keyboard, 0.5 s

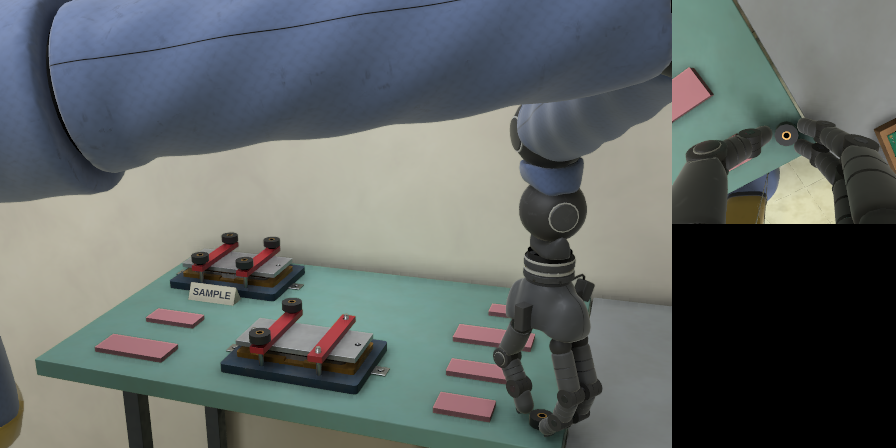R 247 550 915, 0 100 -1, 57 0 -82, 30, tips 0 -27 176, 15 26 178, -15 25 178. Base. Camera 1376, -1 31 95, 100 2 0

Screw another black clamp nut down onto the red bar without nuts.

> f1 x22 thumb 0 3 0 index 0 -6 0 middle 0 -4 0
